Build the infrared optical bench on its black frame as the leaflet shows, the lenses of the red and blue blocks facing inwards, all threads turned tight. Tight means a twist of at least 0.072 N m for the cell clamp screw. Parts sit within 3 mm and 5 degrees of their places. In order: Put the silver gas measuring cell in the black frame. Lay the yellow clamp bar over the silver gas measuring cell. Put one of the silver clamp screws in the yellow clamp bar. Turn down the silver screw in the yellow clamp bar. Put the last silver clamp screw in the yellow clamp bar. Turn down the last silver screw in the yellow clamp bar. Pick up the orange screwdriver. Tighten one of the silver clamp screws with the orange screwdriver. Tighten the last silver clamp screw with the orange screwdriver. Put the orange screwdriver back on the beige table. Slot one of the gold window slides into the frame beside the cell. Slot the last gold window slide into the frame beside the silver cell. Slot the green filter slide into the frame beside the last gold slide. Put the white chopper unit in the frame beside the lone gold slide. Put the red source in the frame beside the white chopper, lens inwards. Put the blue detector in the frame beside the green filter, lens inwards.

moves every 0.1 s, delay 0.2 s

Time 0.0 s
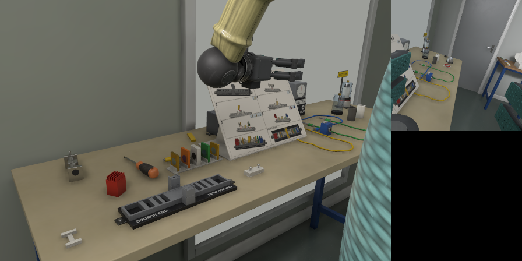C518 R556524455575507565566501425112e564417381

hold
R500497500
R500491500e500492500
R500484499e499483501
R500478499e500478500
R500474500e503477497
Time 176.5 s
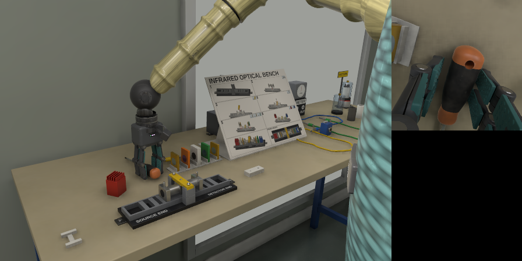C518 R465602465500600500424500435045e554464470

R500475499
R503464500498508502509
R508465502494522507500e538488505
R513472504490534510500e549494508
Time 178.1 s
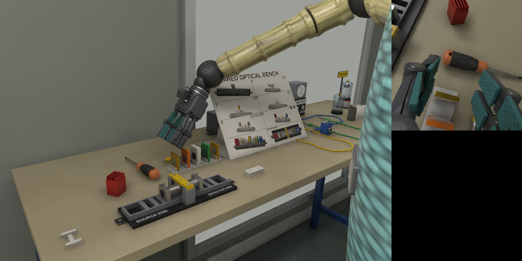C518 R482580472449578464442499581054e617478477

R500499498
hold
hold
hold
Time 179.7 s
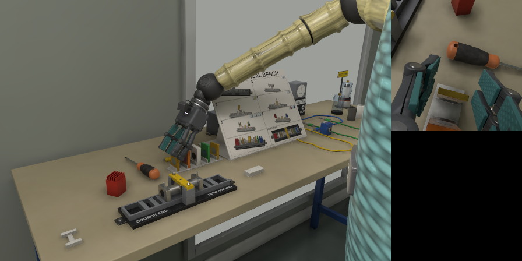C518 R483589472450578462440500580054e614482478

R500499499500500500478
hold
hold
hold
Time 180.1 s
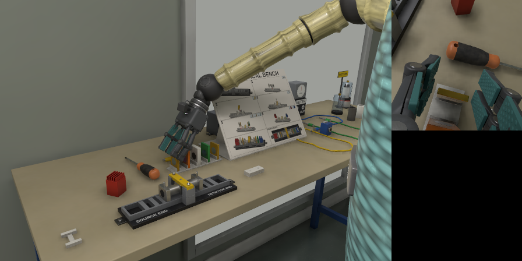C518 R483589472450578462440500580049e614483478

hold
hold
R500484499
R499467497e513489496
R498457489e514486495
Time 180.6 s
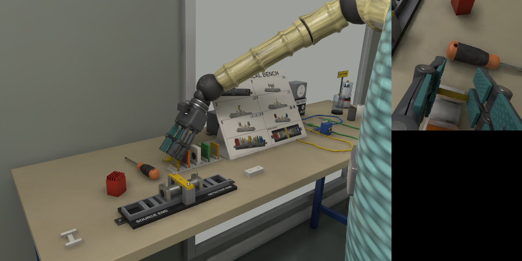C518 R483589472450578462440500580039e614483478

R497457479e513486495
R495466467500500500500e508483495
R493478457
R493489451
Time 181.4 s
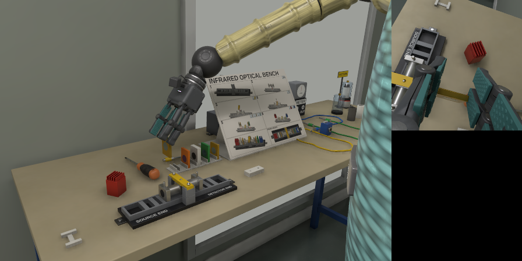C518 R479567444449578463440500580039e616469475

R493507450
R495520458
R497532469
R498535483
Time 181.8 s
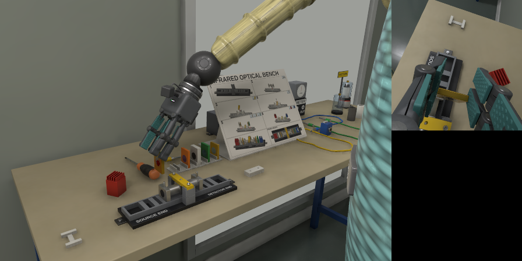C518 R477570423449578463440500580039e601455472

R499530494
R500516499
hold
R500499499
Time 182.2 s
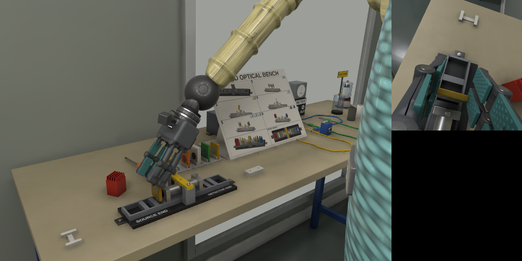C518 R476583416450578462440500580039e585454472

hold
hold
R500501502
R500501503
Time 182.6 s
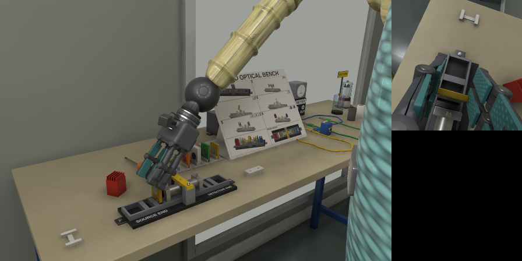C518 R476583416449578462440500580039e584455472

hold
R500501500
R500503499
R500504499
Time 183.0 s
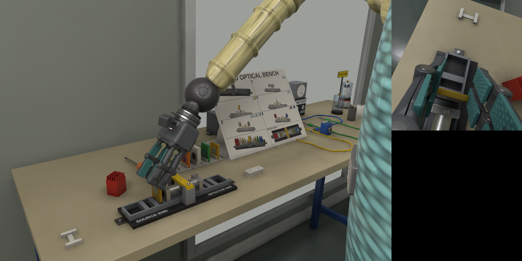C518 R476584417449577462440500580039e585456473

R500505500
R500507500
R500507500
R499506500
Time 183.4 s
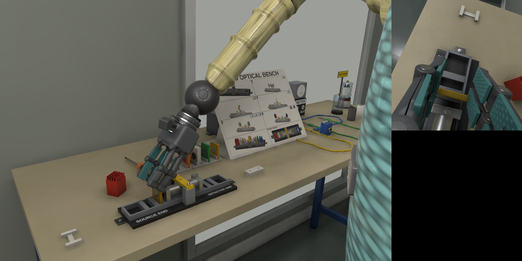C518 R476586417449578462440500580039e584457473

hold
hold
R500501500500500500515
Re497496499
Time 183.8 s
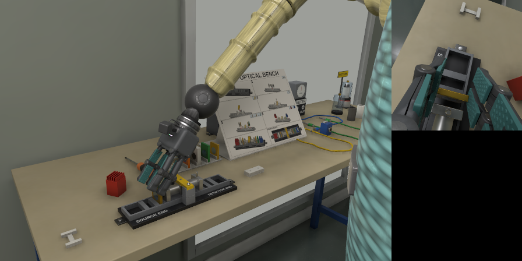C518 R476588417449578462440500580039e583459473

hold
R499499499
R500496499
R500483499
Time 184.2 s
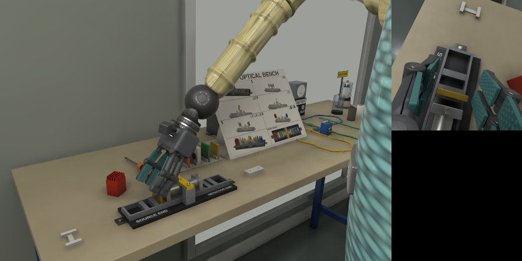C518 R476588417450578462440500580054e582458473

R500468499
R500455499
R500448499500501499500
R502447503499504496500
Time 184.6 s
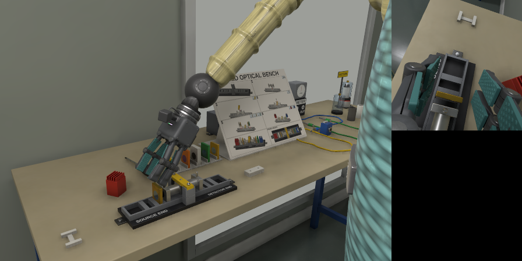C518 R476578418449577462440500580054e587454472

R504449508497508492500e523466483
R510460518495518485500e509452474
R515471529494529477500
R517484534494535473500
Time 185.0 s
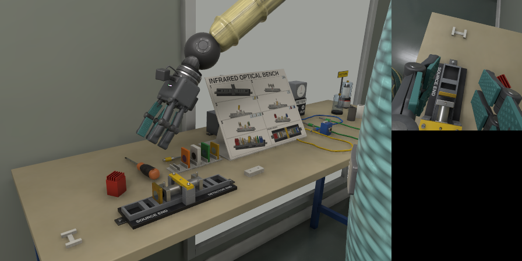C518 R478556420452581465449507586054e599442467

R518494535495537474500e471448461
R519500536498539476500e465455462
R519501537500539477500e462462464
R519500536502539479500e459467464
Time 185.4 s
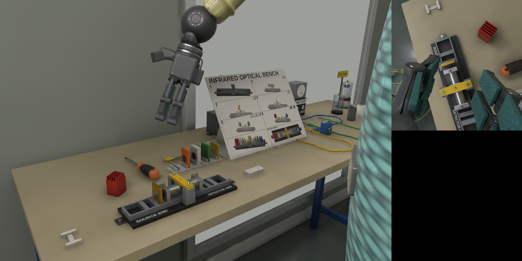C518 R485551435470593478505524597054e593419451

R519500535505540480500e455470463
R518500535507540482500e452475463
R518500535509541483500e443479459
R518500535511541485500e435483454
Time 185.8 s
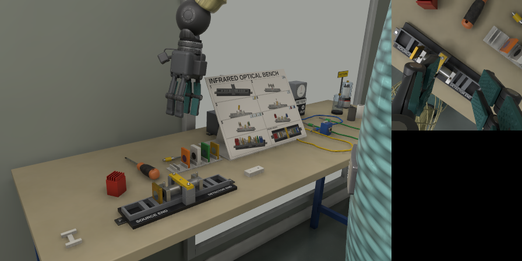C518 R494551451491599493564511576054e578404437

R518500535514540487500e432489454
R519500536516540488500e438498461
R519500535518540490500e438506465
R519500535520539492500e441511469
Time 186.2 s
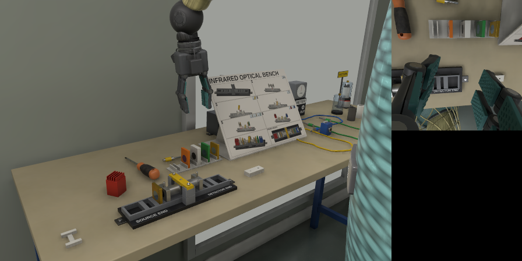C518 R502551467512599509596486525054e554397419

R518500535522537493500e438517469
R518502534524536494500e431527466
R518506535526536496500e423539465
R517515534527534497500e427549475
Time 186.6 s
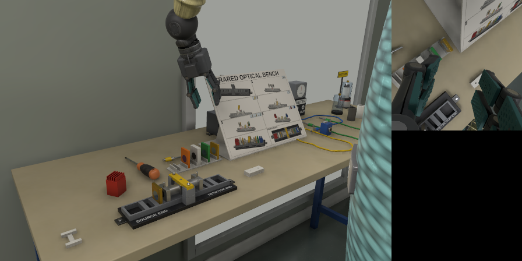C518 R510551482533591524590477463054e530401406

R513530528524527498500e444552495
R510544520517518499500e463549513
R507553511510509500500e480541526
R503551504e493531530
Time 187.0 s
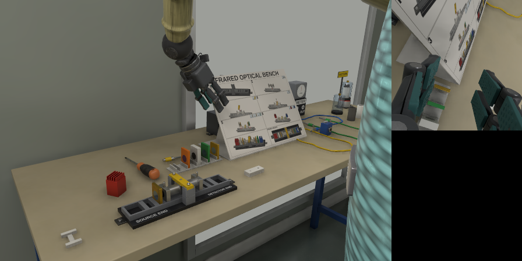C518 R516560495549579536563496422054e503419398

R501542499e500523528
R500529499e503515522
R500513500500500500500e503507512
R500503499e501502504
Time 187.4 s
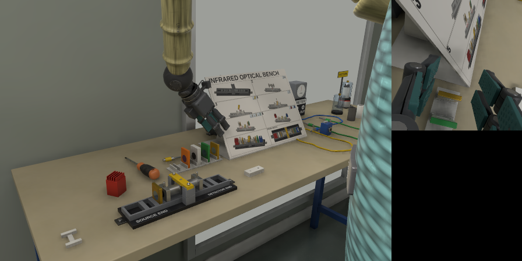C518 R518579497551577538559500419054e498433410

Re500500500
hold
R500503499
R501510500
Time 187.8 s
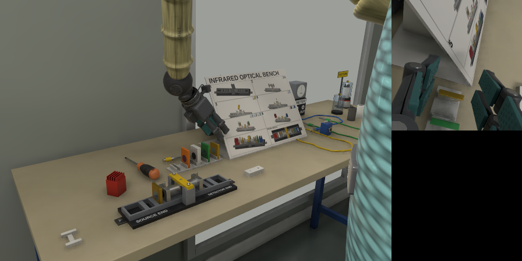C518 R517581497551577538559500419054e499435413

R502516500
R502516500
R502512499
R501507499
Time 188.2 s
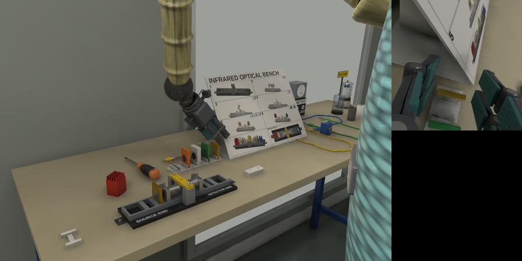C518 R518586497551577537559500419054e497438414

R500503499
hold
hold
R500500500500500500478
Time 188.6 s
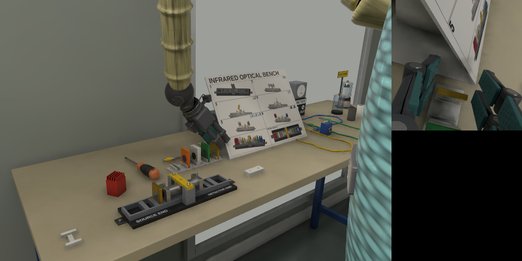C518 R518589497551577538559500419054e496442414

hold
hold
hold
hold
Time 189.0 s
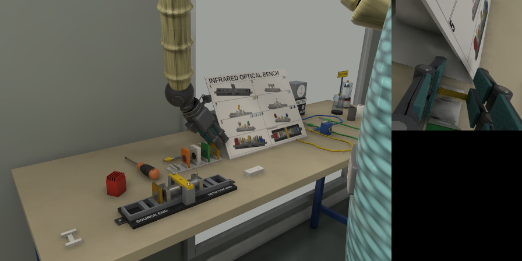C518 R518589497551577537559500419039e496442415

R500499499500500500492
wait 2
R500500500
Re506498506
Re513494513
Re516492516
Re518492517
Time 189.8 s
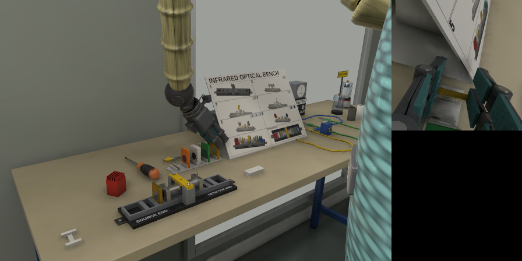C518 R518589497551577537559500419039e497441415

Re520493518
Re521494519
Re521494519
Re522495519
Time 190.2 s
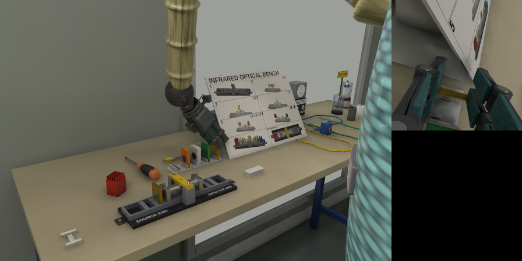C518 R518589497551577537559500419039e504438423

Re523496520
Re525497521
Re526498522
Re527499522
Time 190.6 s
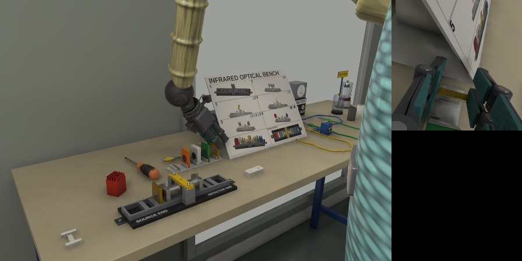C518 R518589497551577537559500419039e513436431

Re527501522
Re527502521
Re528503521
R501499500e529505522
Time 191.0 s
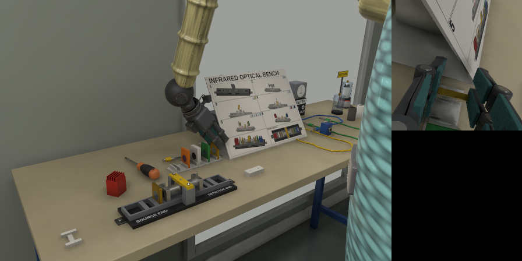C518 R518589497551577537559500419039e525436441

Re530507522
Re529509521
Re530511521
Re530512520
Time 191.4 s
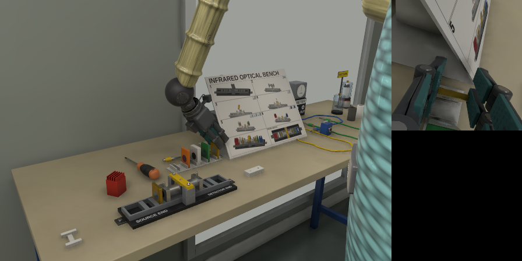C518 R518589497551577537559500419039e538438450

Re529514519
Re529515519
R501500499e528517518
Re528518517
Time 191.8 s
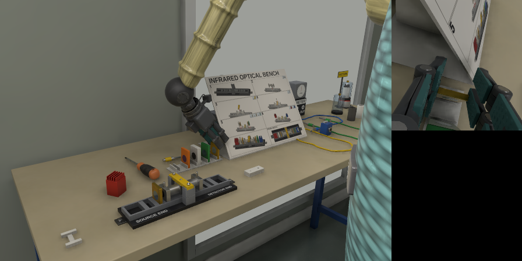C518 R518589497551577537559500419039e551443459

Re528520516
Re527521515
Re526521514
Re525522513
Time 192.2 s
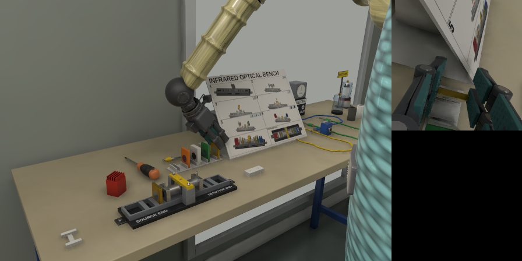C518 R518589497551577537559500420039e563451467

R501500500501501500500e524523512
Re523524511
R500500499500500500500e522524510
Re520524509
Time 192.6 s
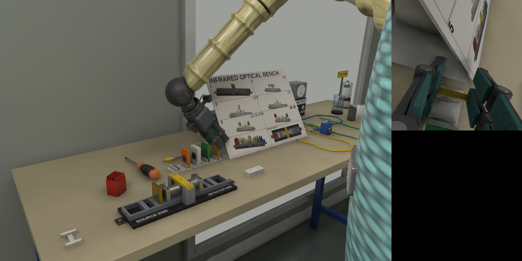C518 R518589497551577537559500419039e574460473

Re519524508
R501491500e519515505
R501475500e517497500
R500458499e513480495
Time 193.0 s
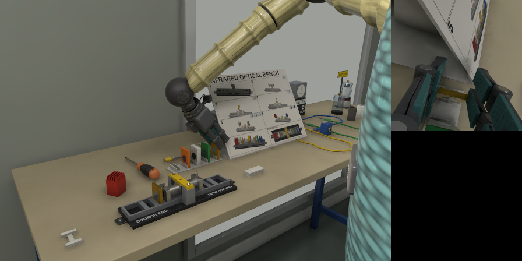C518 R518589497551577537559500419039e584471477

R500449497e515477494
R499444496499499499500e519480494
R499444495496496499500e522483494
R498451490489489499500e527490495
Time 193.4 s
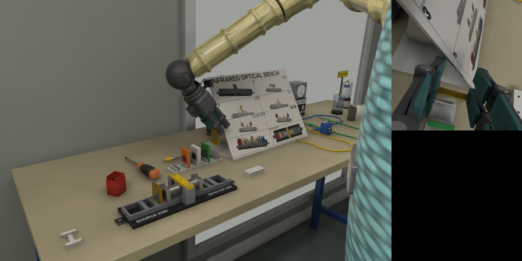C518 R518574497550578538559501419039e592465476

R495461482480478500500e533499497
R493474474474468501500e534508499
R493488472473463502500
R492498471474461504500
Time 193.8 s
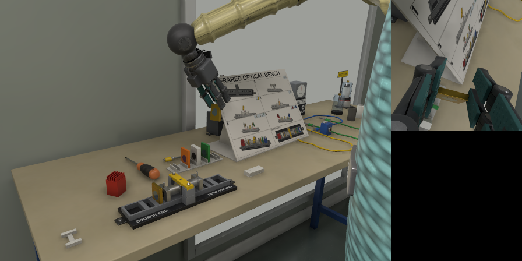C518 R517553493544584533573488433039e605462474

R493502471476460506500
R493501471479459508500e533538502
R493500471481458510500
R493501471483457512500
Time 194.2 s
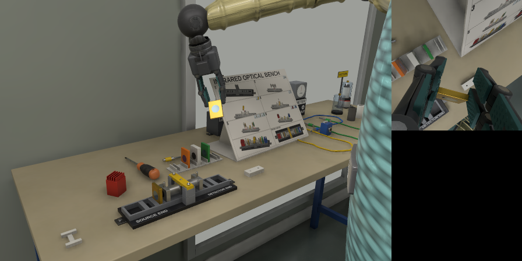C518 R514550481524595518597477492039e618469474

R492501471485456514500
R492501470488456515500
R492501471491457517500
R492500471494457519500
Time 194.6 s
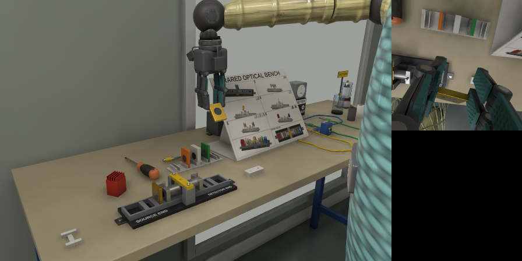C518 R511550468501600502583498556039e631485474

R493500470496457521500
R493500471498458522500
R492500471501459524500
R492504471503460526500
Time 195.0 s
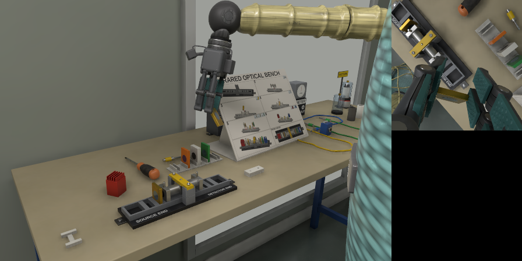C518 R508550456478596485528521594039e641500472

R493510471505462527500
R494523474506468525500
R495540481505477519500
R497551489503487512500e510522491
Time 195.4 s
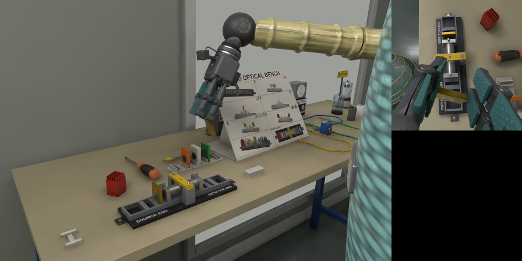C518 R505551443457585470463514592039e650515467

R499556495502494506500e505512495
R501551498e499500500
R501541499e496493503
R501527499500501499500e496494503
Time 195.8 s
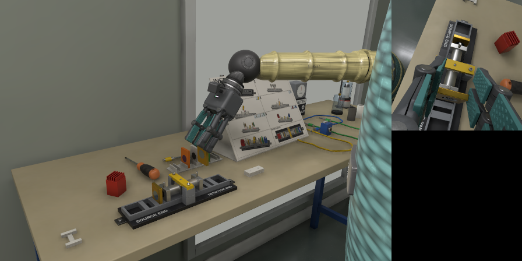C518 R504571438449577463441500581039e654523464

R500511499e499499501
Re500501500
hold
hold
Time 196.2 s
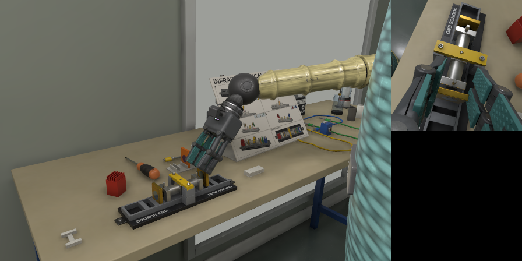C518 R504584438449577463441500581039e653521464

R500500501498500502500
R500500501496500503500
R500499501
hold
